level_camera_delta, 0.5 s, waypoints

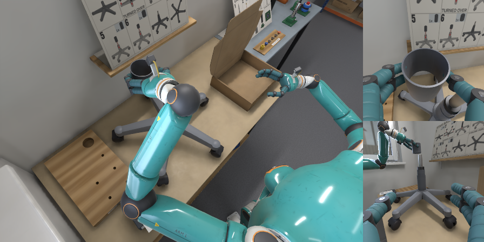R 397 669 599, -98 -9 -19, -19 0 98, 95, tips 0 -57 146, 12 55 147, -12 55 147. L -89 482 445, -49 48 73, 83 1 56, 62, tips 0 43 145, 12 -37 146, -12 -37 146. Base. Camera 943, 5 86 51, 100 -6 0

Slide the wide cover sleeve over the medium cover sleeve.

R500500500500500500501t500500500i500500500m500500500 L585520545500507500485t500484498i500513498m500513498 B500500500
